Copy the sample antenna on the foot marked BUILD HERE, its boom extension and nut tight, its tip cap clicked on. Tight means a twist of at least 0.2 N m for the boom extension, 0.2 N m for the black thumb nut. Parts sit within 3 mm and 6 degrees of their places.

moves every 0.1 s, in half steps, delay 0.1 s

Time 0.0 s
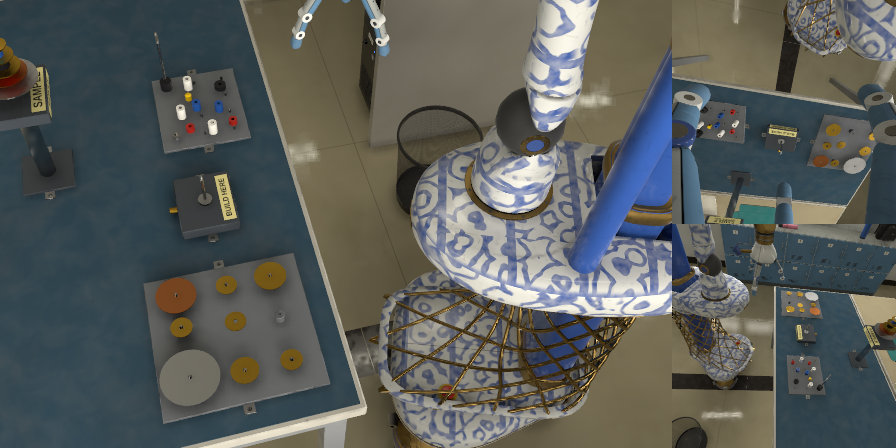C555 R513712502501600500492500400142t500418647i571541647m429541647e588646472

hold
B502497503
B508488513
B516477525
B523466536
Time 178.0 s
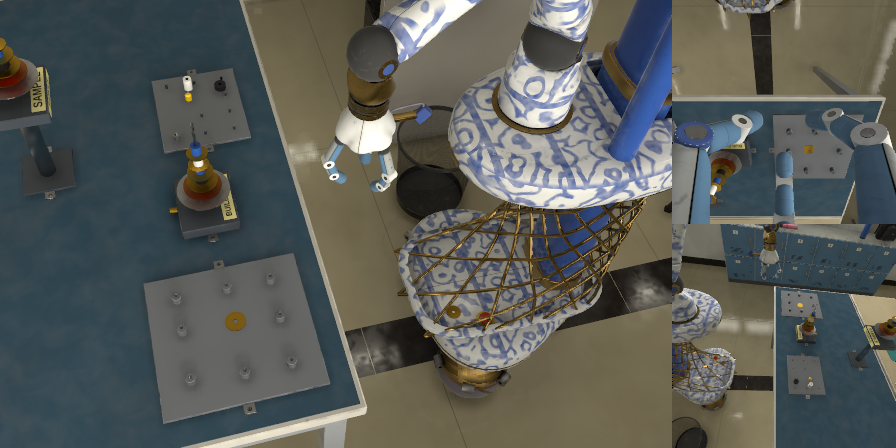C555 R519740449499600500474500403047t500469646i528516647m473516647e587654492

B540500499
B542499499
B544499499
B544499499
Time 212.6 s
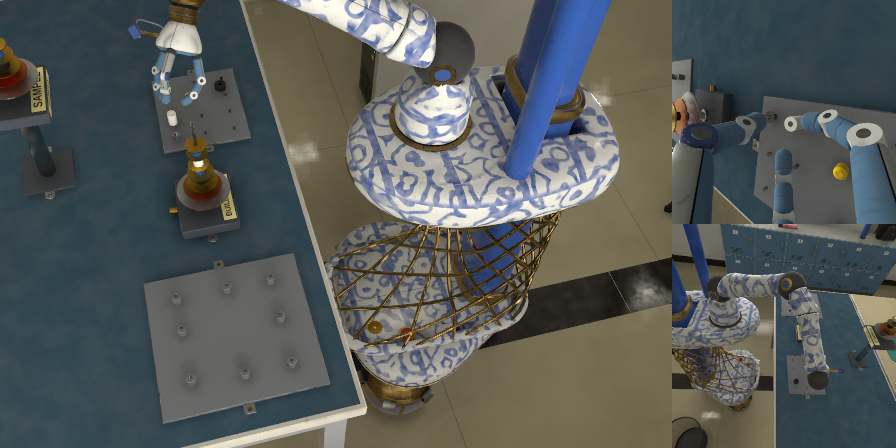C555 R429787534483574435519568571039t500472647i524513646m476514647e481696521

R497492488535500489500
R498494490536500492500
R498494490536500492500
R498496490537500490500
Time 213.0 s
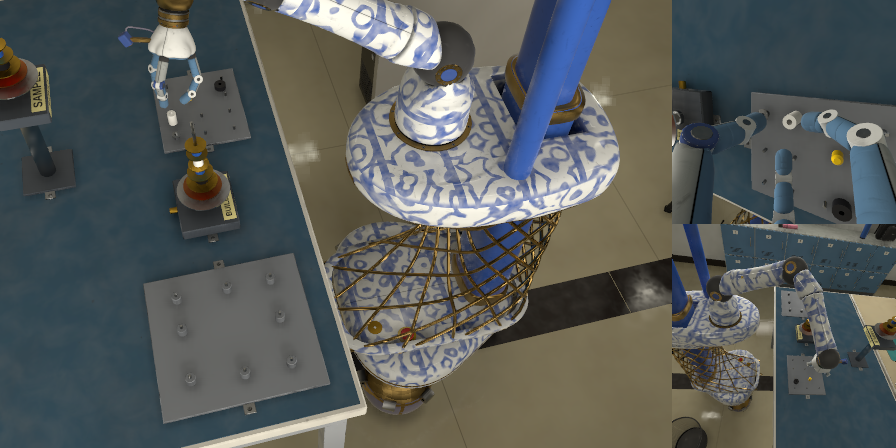C555 R429785533489591460523542588039t500472647i524513646m476514647e483691506

R497498492535500489500
R497500492534500491500
R499502493534500493500
R500504496529500493500
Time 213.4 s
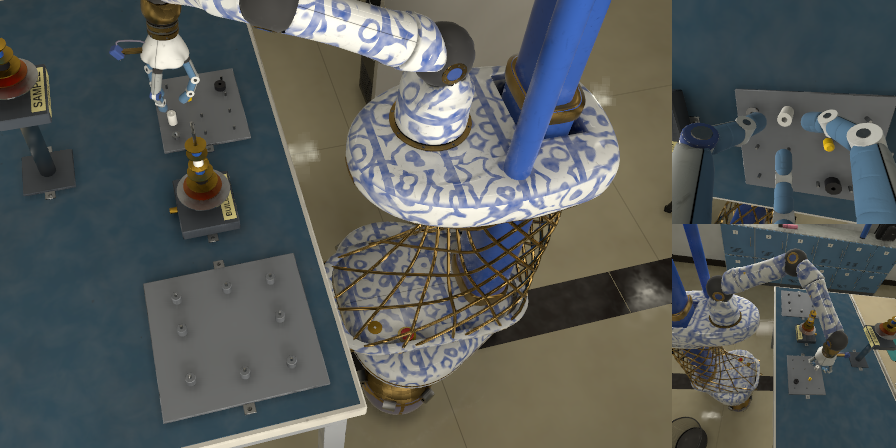C555 R428785532496599485526516595039t500472647i524513646m476514647e485690492

R499506497522498494500
R499504497515498496500
R501502498510500498500
Re501508487
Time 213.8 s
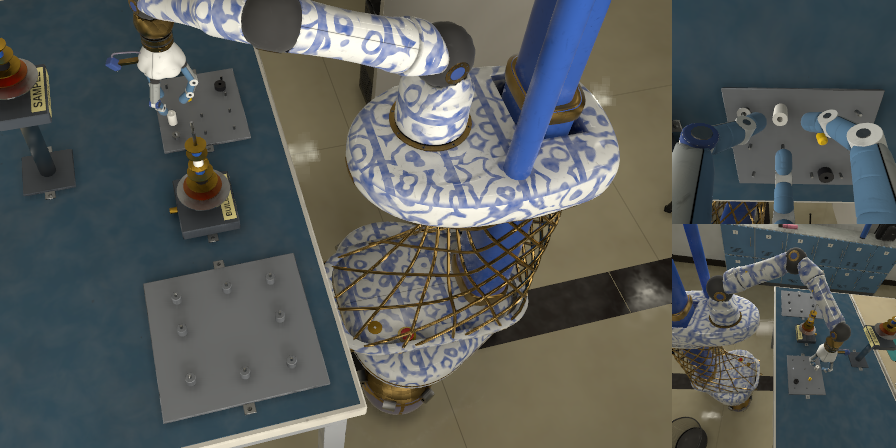C555 R428786532500600500525500597039t500472647i524513646m476514647e486693483

R500500500
hold
hold
hold
R501512498t500505500i496499501m504498500
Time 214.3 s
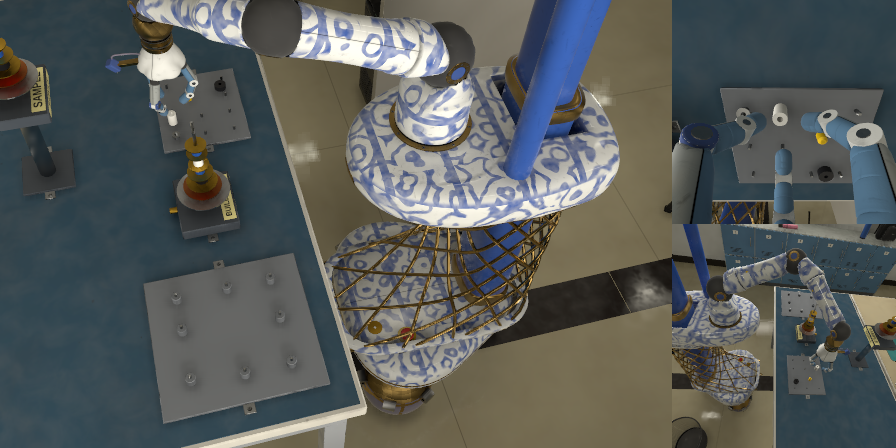C555 R428786531500600500525500597039t500472647i524513646m476514647e486694482

R501524494
R501530494t500505500i496498500m504498500
R502530496t500503499i497498499m503498499
R500524500t500506498i493496497m507496497
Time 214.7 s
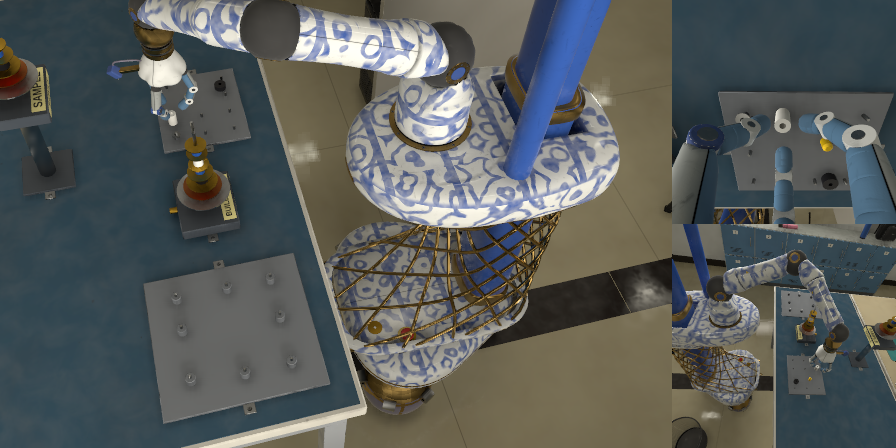C555 R428790531500600500525500597032t500477647i521513647m479512647e485696482

R500516500t500501500i498499500m501499500
R500508500t500503499i496497499m504498499
Rt500498501i502501501m498501501
Rt500498501m498501501
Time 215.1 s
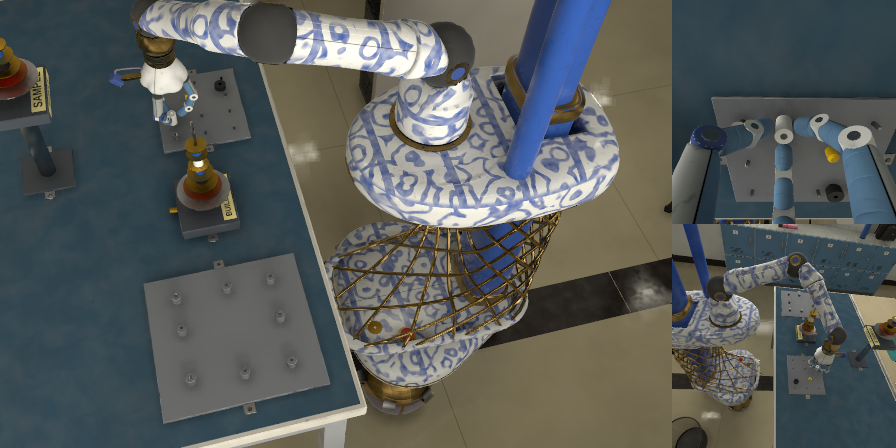C555 R428795530500600500525500597023t500481646i517510646m483510645e484698482

Rt500503501i498499501m502499501
hold
Rt500505500i496498500
Rt500505500i496498500m504498500
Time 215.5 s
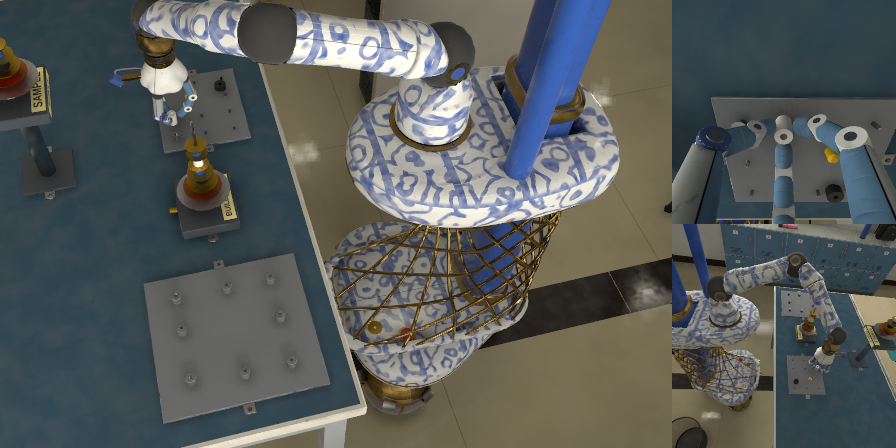C555 R428795530500600500525500597019t500483647i515509647m484509646e484698482

Rt500505500i496498500m504498500
Rt500501500i498499500m502499500
Rt500503498i496497497m504498497
Rt500506496i492495495m508495495
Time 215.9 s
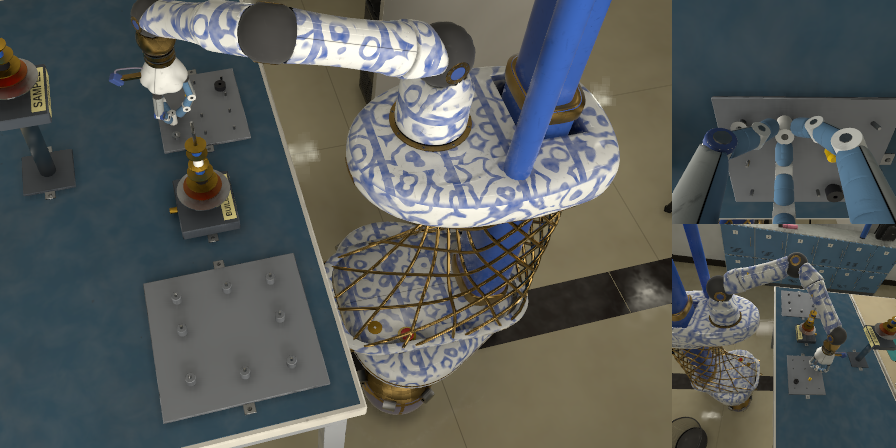C555 R428794530500600500525500597015t500486647i514508647m486508647e484698482

R500492500t500507496i492495495
R500478500
R500464500
R500454500
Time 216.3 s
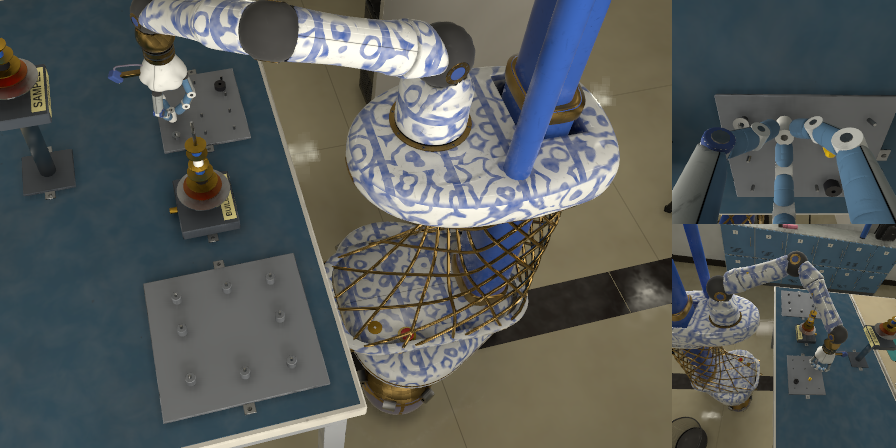C555 R428791530500600500525500597013t500486646i513507646m487508646e485697482

R502456501e510482498
R500462500e508488497
R500476500
R500490500
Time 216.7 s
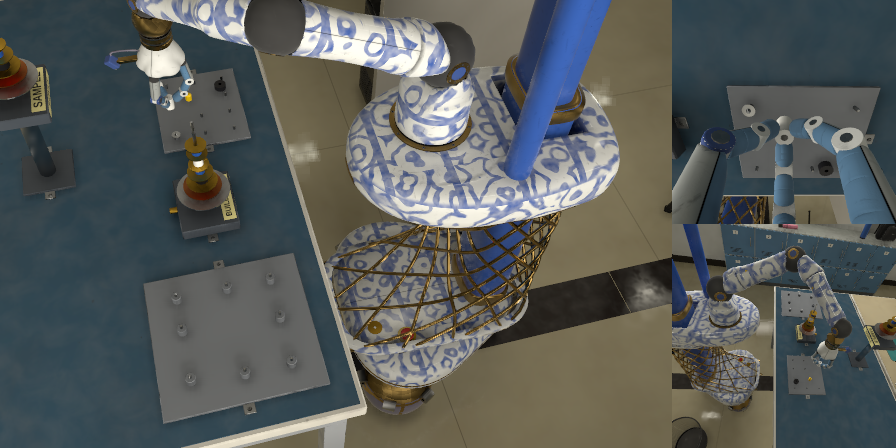C555 R428783531500600500525500597013t500486646i513507646m487508646e487692481

hold
hold
hold
B497500500
B488500500
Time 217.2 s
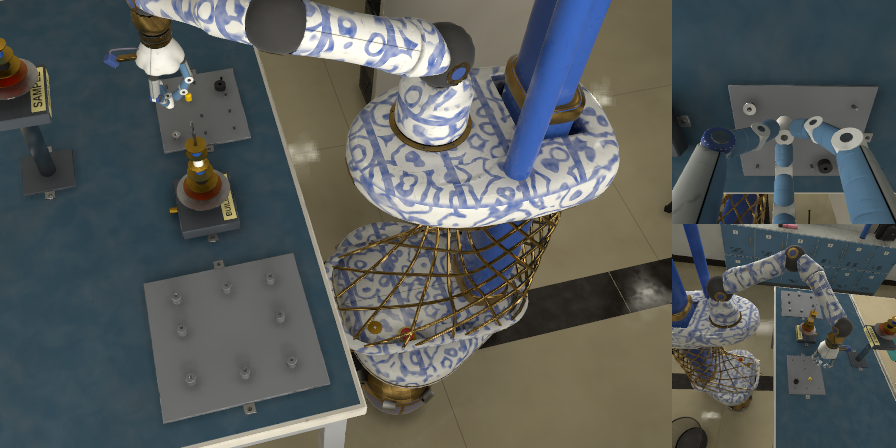C555 R428782531500600500525500597013t500486646i513507646m487508646e487692481

R502498501 B475500500
B462500500
B452500500
B445500499
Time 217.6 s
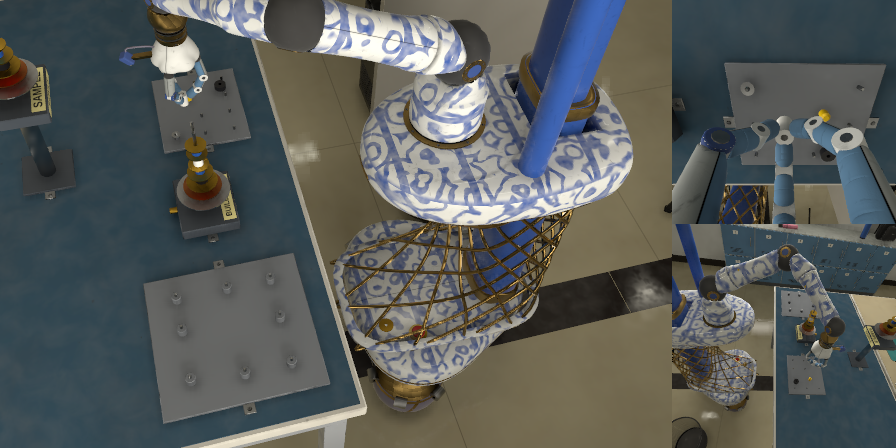C555 R438782533501600500525500597013t500486646i513507646m487508646e497692484

B440500499
B437500500
B438500500
B442500500
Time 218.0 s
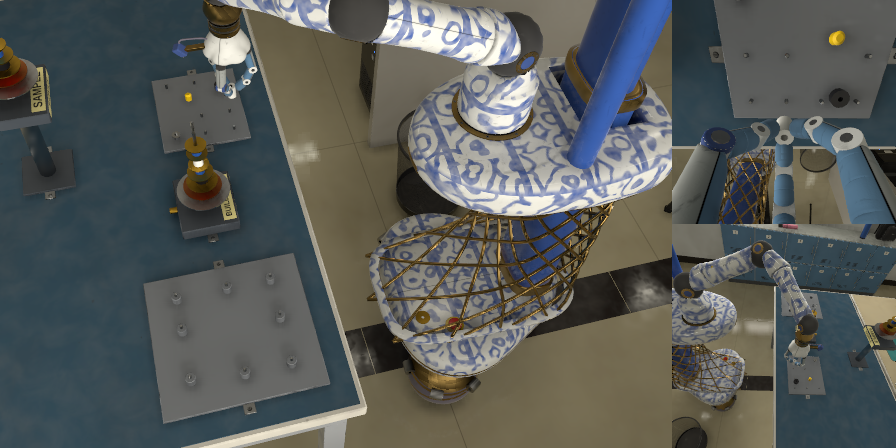C555 R459782538500600500526500597013t500486646i513507646m487508646e522692490

B448500499
B457500500
B469500500
B481500500
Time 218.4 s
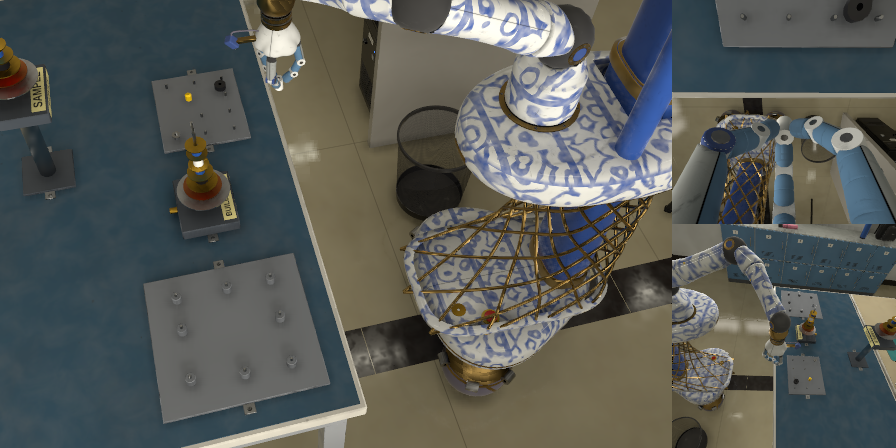C555 R486782545500600500526500597013t500486646i513507646m487508646e544692495

hold
hold
hold
Rm506495496
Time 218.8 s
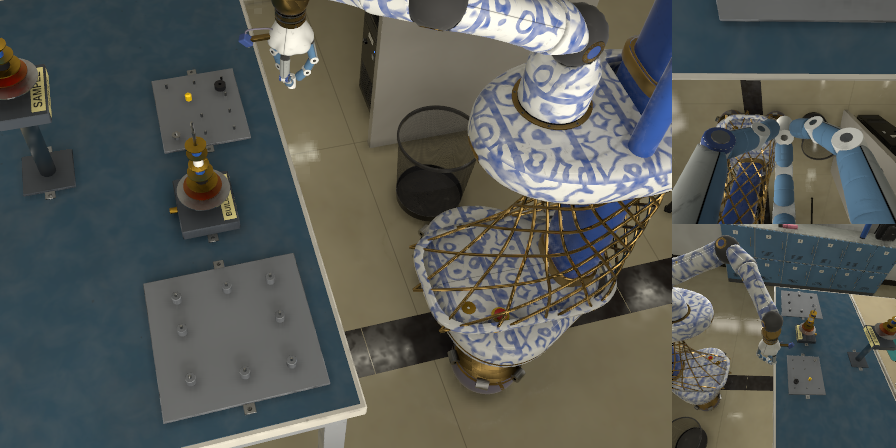C555 R490782546500600500526500597013t500486646i513507646m487508646e549692496

hold
hold
R515500489
R535502478500498500500
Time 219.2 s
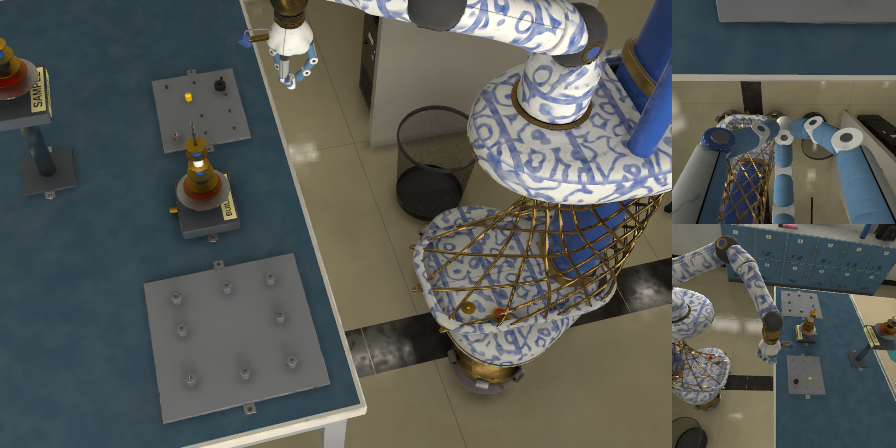C555 R490782546500600500526500597013t500486646i513507646m487507646e548692496

R555502463500496500500
R570504454500494500500
R579504447500494500500
R583504444500494500500e558462455
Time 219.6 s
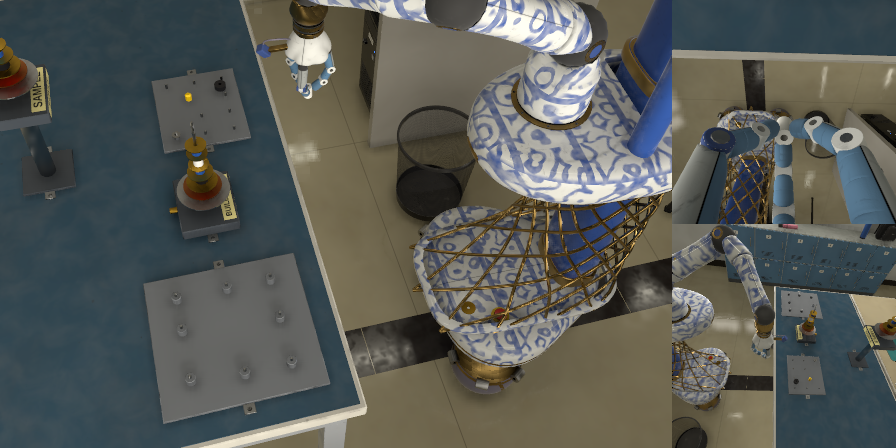C555 R501783539500600500523500597013t500486646i512507646m487507645e556685489

R579506442501494498500e559468458
R576510439499494497500e560470462
R571514435499494497500e557476463
R568520431502492496500
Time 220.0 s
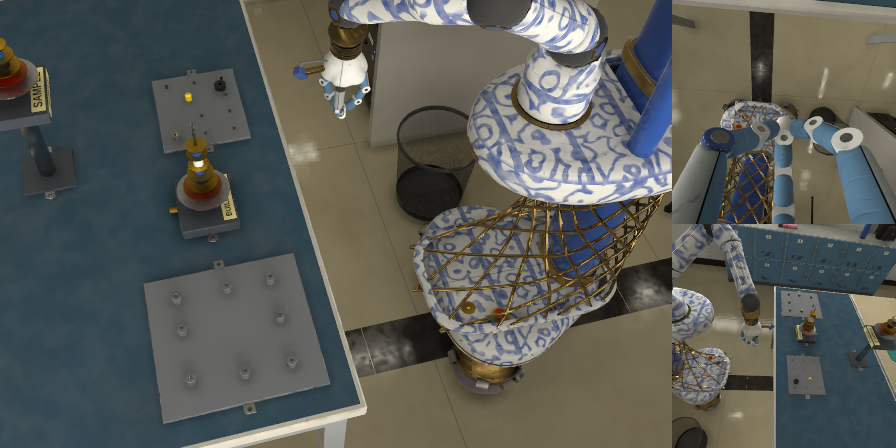C555 R518784526499600500518500598013t500486646i512507646m487507645e569677480

R561524424506490492500
R553528421507488488500
R547532420507486488500
R543534419507486488500e540528447
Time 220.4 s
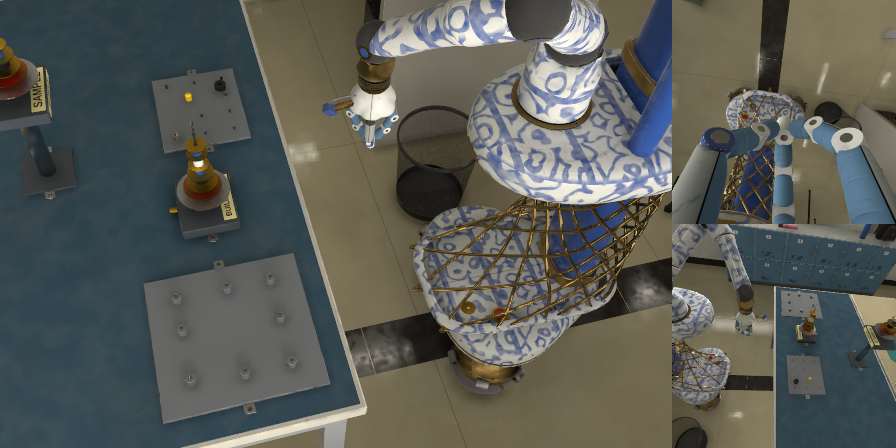C555 R532790510504600504511496599013t500486646i512507646m487507645e581676471

R542536416507486488500e542534446
R541538415507486488500e540536452
R542538418508484486500e539538454
R545540419511482485500
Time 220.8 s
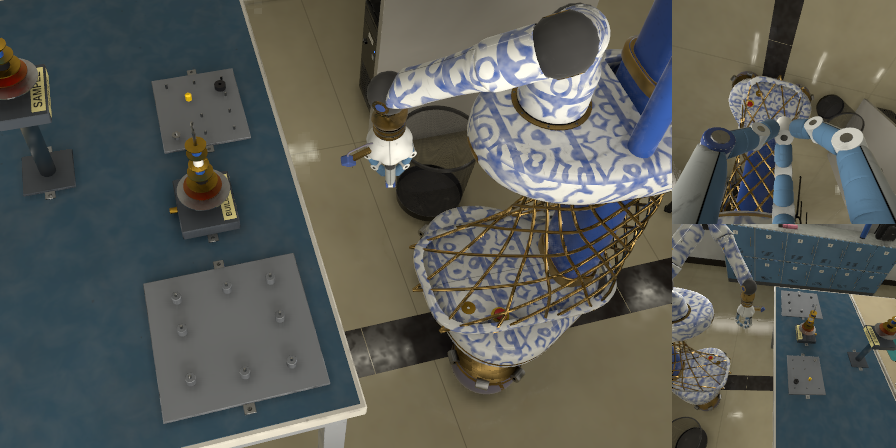C555 R541797492512599511499489599013t500486646i512507646m486507645e590683460

R546544422512484483500
R548548427510486482500
R551552432508488482500
R553556438510488482500
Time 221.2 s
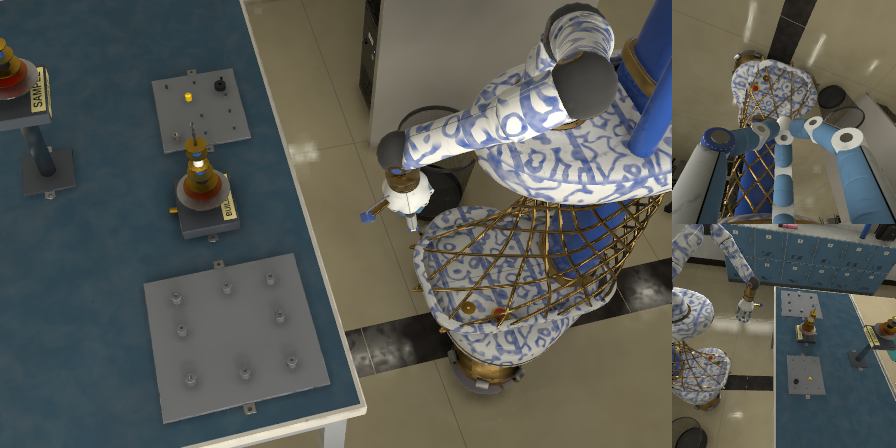C555 R552807476522595522485481597013t500486646i512507646m486507645e598693450

R554558445510488481500
R551556452510490482500e513562475
R538544466506492485500e510550482
R526528479505494489500m507496497
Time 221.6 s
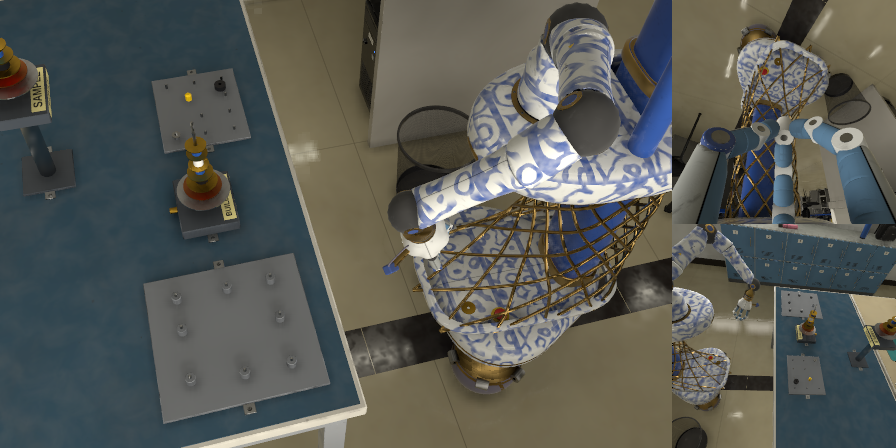C555 R563819464532589532474475593013t500486646i512507646m486507645e601706444

R513512490
hold
R500500500
Ri494495496
